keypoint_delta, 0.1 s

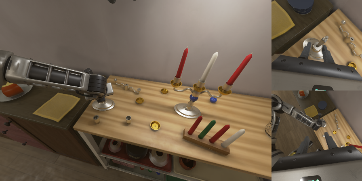R -18 1 230, -49 83 28, 51 0 86, 52. L -177 399 397, -24 79 56, 93 1 38, 39. Base. Head -5 43. Camera 479, 0 68 74, 100 0 0

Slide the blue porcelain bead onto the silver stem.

R538514525500501501501500501 L500473482501500501501500502 B500500500
